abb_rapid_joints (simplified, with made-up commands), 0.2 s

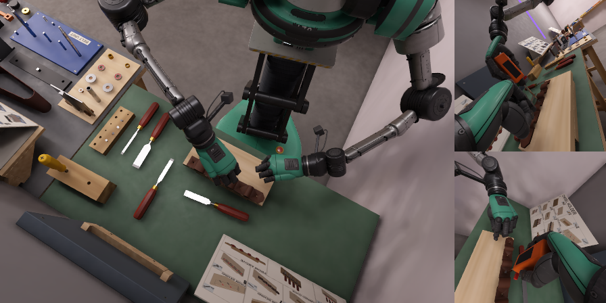R joints 75 57 -78 108 87 -51 -6, 478 -112 1016, -1 6 -100, 58 81 5, 36, tips 16 18 124, 24 68 126, 6 69 125, -11 67 121, -28 65 110. L joints 33 42 -53 103 97 -35 -54, 430 -9 928, 13 -48 -87, -22 84 -50, 0, tips 21 -44 81, 18 -46 124, 6 -44 74, -10 -40 66, -22 -39 60. Torso joints 336. Base. Camera 679 -84 1732, -33 -5 -94, -25 97 4
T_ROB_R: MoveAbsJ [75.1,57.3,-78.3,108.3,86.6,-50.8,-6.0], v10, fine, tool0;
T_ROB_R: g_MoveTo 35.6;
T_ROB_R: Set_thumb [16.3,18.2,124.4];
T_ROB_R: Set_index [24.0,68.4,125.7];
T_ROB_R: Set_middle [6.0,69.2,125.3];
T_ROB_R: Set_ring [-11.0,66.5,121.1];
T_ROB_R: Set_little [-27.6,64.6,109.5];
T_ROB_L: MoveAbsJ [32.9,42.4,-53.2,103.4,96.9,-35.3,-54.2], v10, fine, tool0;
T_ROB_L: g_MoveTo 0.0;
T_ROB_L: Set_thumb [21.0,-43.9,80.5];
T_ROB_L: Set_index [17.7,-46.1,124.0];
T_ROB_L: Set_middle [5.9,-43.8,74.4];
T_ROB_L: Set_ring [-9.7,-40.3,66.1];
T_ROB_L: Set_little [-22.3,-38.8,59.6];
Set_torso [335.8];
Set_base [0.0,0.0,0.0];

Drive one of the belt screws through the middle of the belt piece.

T_ROB_R: MoveAbsJ [75.2,57.3,-78.1,108.4,86.7,-50.9,-5.8], v20, fine, tool0;
T_ROB_R: g_MoveTo 20.6;
T_ROB_R: Set_thumb [17.8,59.3,110.5];
T_ROB_R: Set_index [20.2,40.7,114.7];
T_ROB_R: Set_middle [4.9,53.7,119.1];
T_ROB_R: Set_ring [-10.5,61.8,119.9];
T_ROB_R: Set_little [-27.5,64.5,109.5];
T_ROB_L: Set_thumb [21.1,-44.1,80.6];
T_ROB_L: Set_index [17.5,-47.2,124.8];
T_ROB_L: Set_middle [5.8,-43.8,74.3];
T_ROB_L: Set_ring [-9.5,-40.0,66.3];
T_ROB_L: Set_little [-22.2,-39.0,60.0];
Set_base [0.2,0.0,0.0];
